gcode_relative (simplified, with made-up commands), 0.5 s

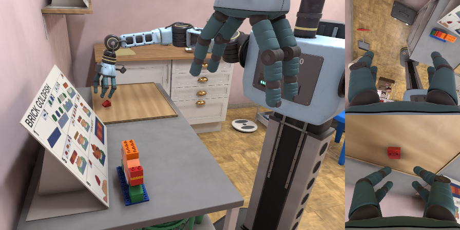R 425 -637 84, 28 2 -96, -5 100 1, 44, tips 19 -30 131, 19 30 131, -19 29 131, -19 -30 131. L 559 163 406, 0 0 -100, 0 -100 0, 112, tips 19 66 131, 19 -66 131, -19 -66 131, -19 66 131. Base. Camera 837 367 511, -56 -69 -45, -79 61 4

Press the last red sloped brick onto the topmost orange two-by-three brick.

T1 G91 G1 X-2.4 Y-7.6 Z-6.9 A-0.1 B-0.3 C-0.8 S43.3
